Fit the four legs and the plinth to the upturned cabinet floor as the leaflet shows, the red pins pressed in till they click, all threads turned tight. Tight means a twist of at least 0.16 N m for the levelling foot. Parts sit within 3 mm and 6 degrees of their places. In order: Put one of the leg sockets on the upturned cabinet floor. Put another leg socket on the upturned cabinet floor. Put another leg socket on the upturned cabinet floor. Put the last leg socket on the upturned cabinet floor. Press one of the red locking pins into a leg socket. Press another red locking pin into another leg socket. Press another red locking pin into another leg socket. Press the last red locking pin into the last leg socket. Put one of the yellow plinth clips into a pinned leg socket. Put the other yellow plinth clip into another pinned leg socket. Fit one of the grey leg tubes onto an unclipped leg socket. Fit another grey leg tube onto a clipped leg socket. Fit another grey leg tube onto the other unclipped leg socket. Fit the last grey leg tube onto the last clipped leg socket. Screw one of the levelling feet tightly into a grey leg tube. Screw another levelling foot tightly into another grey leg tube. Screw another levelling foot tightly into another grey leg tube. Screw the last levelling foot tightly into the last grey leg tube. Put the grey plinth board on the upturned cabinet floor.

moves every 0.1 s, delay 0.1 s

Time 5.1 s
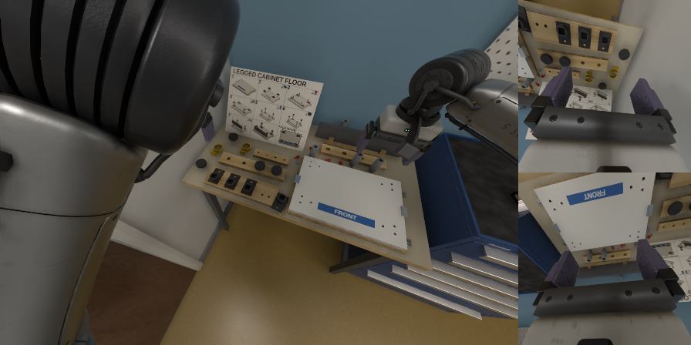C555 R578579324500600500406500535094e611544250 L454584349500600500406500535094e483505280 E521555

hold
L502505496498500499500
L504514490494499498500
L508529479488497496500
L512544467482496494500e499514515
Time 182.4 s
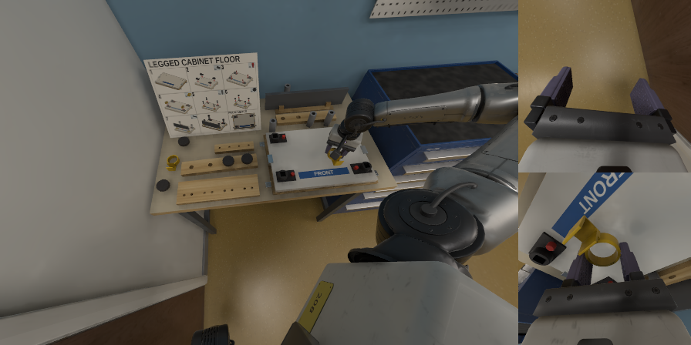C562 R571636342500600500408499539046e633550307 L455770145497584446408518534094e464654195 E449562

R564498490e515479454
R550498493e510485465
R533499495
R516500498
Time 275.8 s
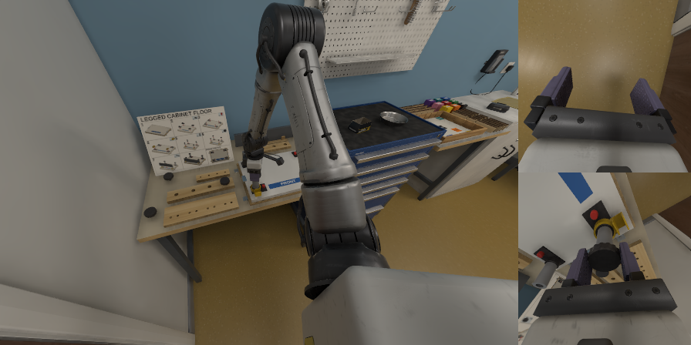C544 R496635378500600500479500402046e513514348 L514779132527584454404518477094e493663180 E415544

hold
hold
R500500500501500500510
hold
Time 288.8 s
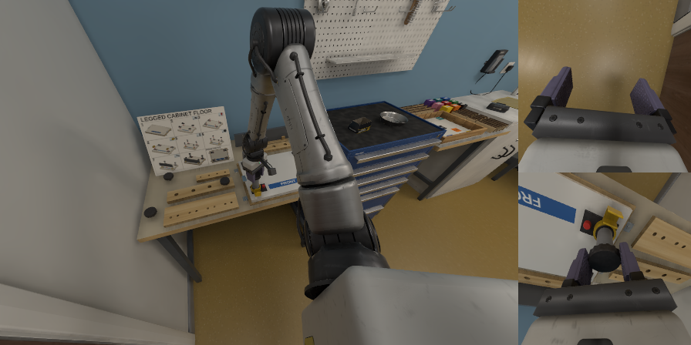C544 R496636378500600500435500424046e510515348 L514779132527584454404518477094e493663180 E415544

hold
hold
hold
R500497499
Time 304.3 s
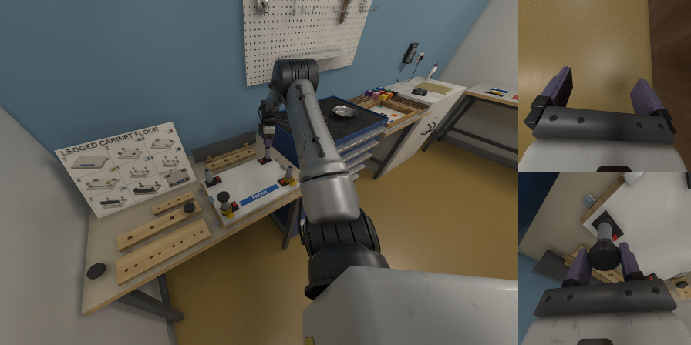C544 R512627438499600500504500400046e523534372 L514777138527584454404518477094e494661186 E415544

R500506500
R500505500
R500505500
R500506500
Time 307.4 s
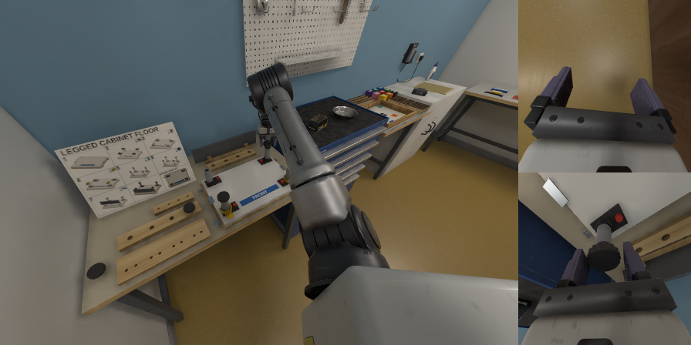C544 R512630438499600500401499486056e508539370 L514777138527584454404518477094e494661186 E415544

R499500500500442500500
R499499500500440500500
R500500500500440500500
R500500500500440500500
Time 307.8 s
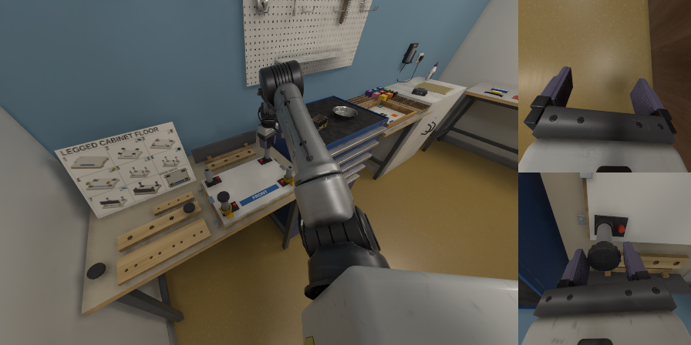C544 R512629438499600500439500421056e516537371 L514777138527584454404519477094e494661186 E415544

R500500500501440500500
R500500500501440500500
R500500500500440500500
R500500500500440500500
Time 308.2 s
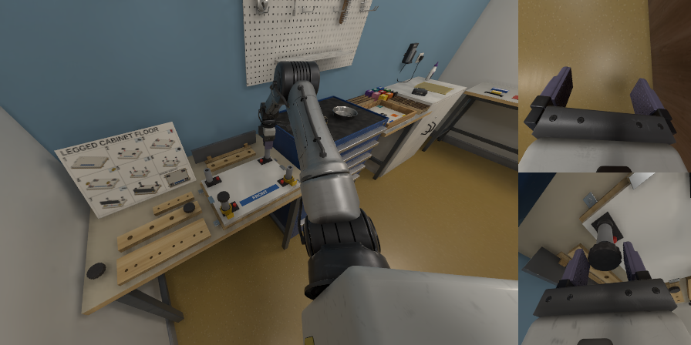C544 R512629438499600500523501403056e525536373 L514777138527584454404518477094e494661186 E415544

R500500500501440500500
R500500499501440500500
R500500499500441500500
R500500500500440500500
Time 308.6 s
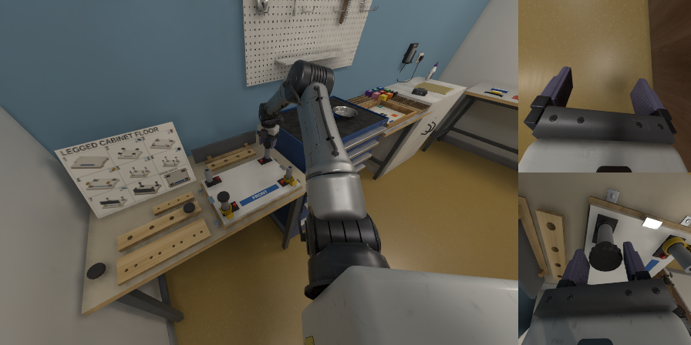C544 R512629438499600500594501466056e536538374 L514777138527584454404518477094e494661186 E415544

R500501501501440500500
R500500500501440500500
R500500500500440499500
R500500500500440499500
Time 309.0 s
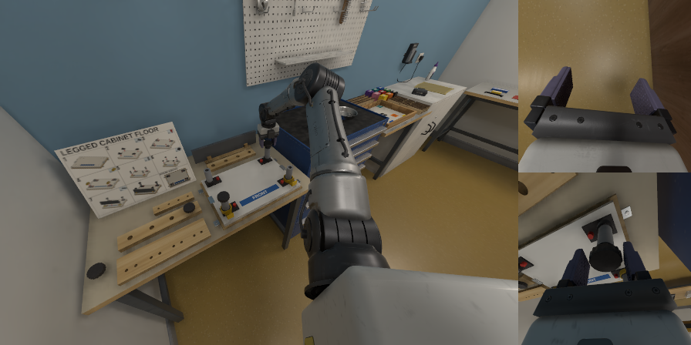C544 R512629438499600500586500551056e543541375 L514777138527584454404518477094e494661186 E415544

R500500500500440500500
R500500500500440500500
R500500500500440500500
R500500500500440500500
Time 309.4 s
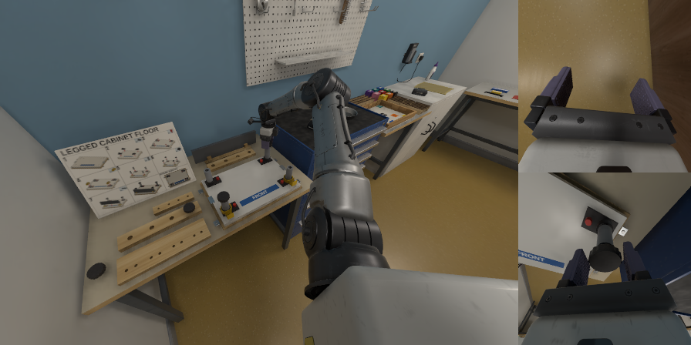C544 R512629438500600500525500597056e547544376 L514777138527584454404518477094e494661186 E415544

R500500500500440500500
R500500500500440500500
R500500500500440500500
R500500500500444500500
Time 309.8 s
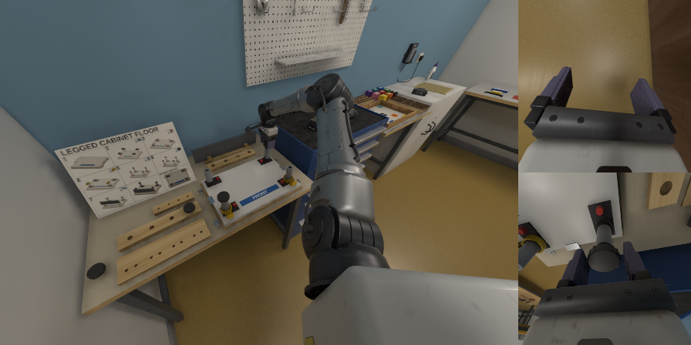C544 R512629438500600500433500574056e552548376 L514777138527584454404518477094e494661186 E415544

R500500500500464500500
hold
R500500500500498500500
hold
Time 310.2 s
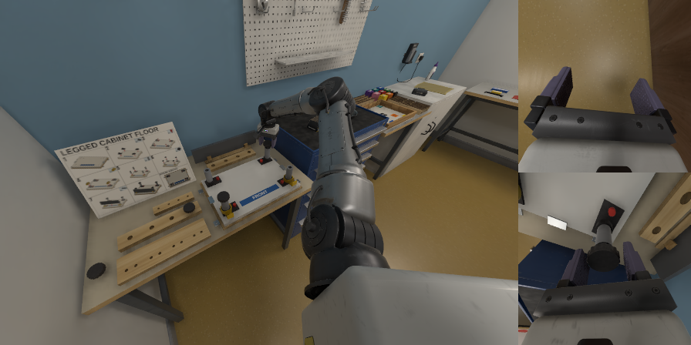C544 R512629438500600500408500539056e553549376 L514777138527584454404518477094e494661186 E415544

R500500500500500500486
hold
hold
hold
hold
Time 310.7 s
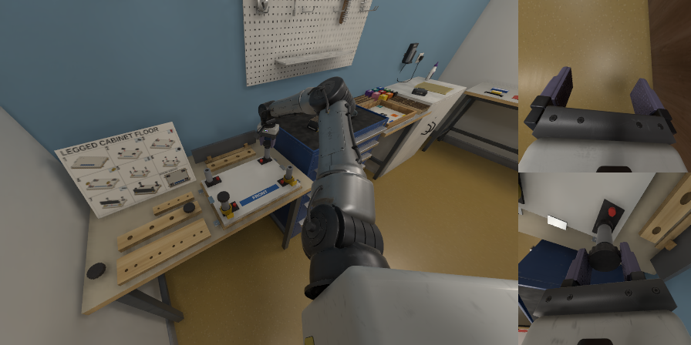C544 R512629438500600500408500539046e553549376 L514777138527584454404518477094e494661186 E415544

hold
R500500500500504500493
R500500500500525500504
R500501500500547500500
R500501500500558500500
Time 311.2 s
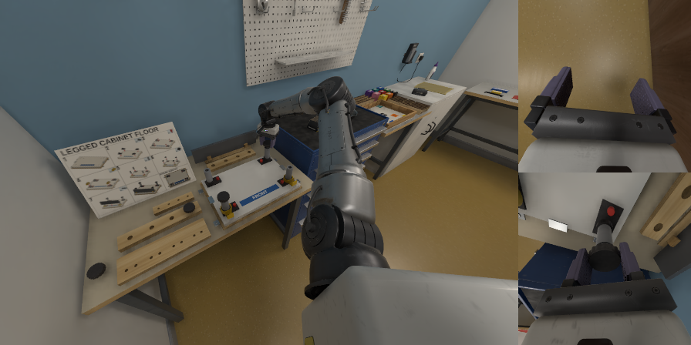C544 R512629438500600500415500552046e553549376 L514777138527584454404518477094e494661186 E415544

R500501500500560500500
R500501500500560500500
R500501500500560500500
R500501500500561500500
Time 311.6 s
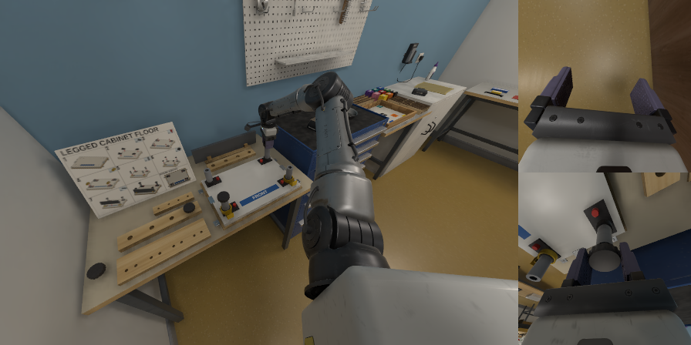C543 R512630438500600500484500599046e549546376 L514777138527584454404518477094e494661186 E415544

R500501500500561500500
R500501500500560501500
R500501500500560501500
R499501499500560500500
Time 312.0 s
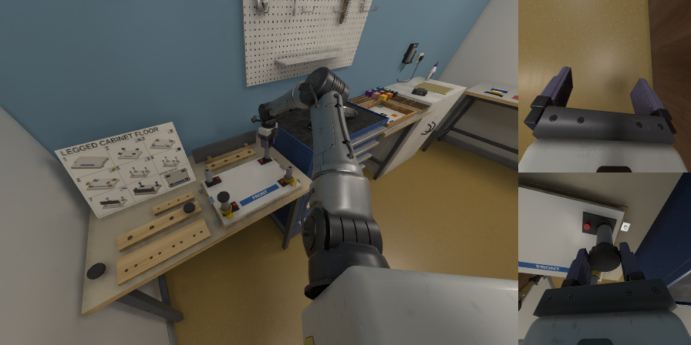C543 R512630438500600500566500575046e544543375 L514777138527584454404518477094e494661186 E415544

R499501499500560500500e481491498
R499501500500561500500
R499501500500561501500
R500501500500560501500
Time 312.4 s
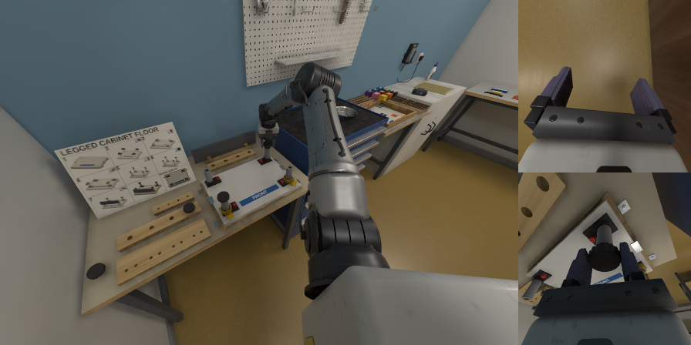C543 R512630438500600500600500496046e537539374 L515777138527584454404519477094e494661186 E415544

R500501500500560501500
R499501500500560500500
R499501500500560500500
R499501500500560501500
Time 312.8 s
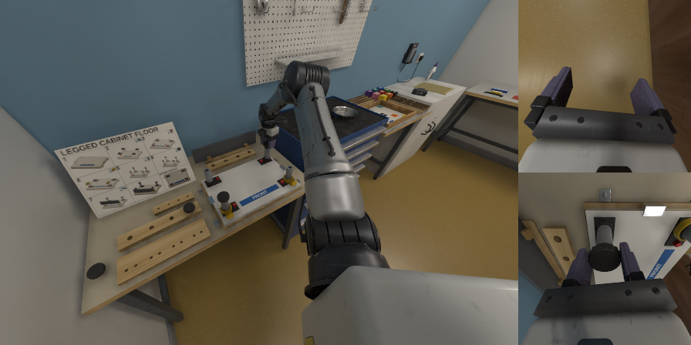C543 R512630438500600500560500420046e529537373 L515777138527584454404519477094e494661186 E415544

R500501500500560501500
R500501500500560500500
R500501500500560500500
R500501500500560500500
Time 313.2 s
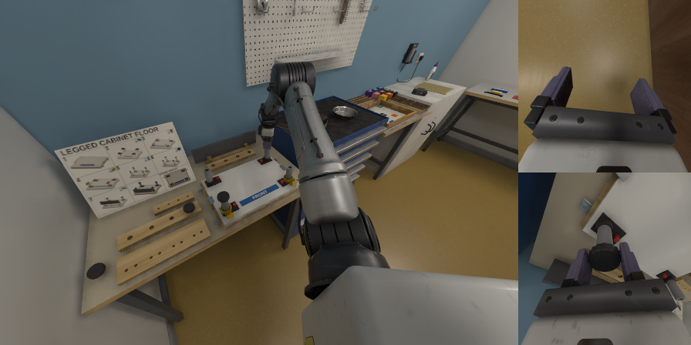C544 R512630438499600500476500403046e520536372 L514777138527584454404518477094e494661186 E415544

R500501500500560500500
R500501500500560500500
R500500500500556500500
R500500501500536500500
